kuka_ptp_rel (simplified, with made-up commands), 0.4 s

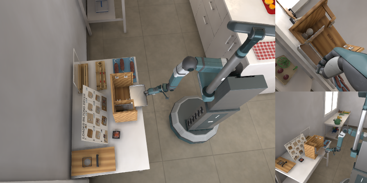R joints -88 70 106 -61 -8, 72 591 815, 10 46 -88, -7 89 46, 0, tips 15 42 123, 20 53 125, 5 54 125. Torso joints 736. Base. Camera -590 740 2426, 40 -4 -92, -8 -100 1

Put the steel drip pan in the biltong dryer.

PTP_REL {A1 -0.19, A2 1.25, A3 -6.03, A4 4.68, A5 0.30}
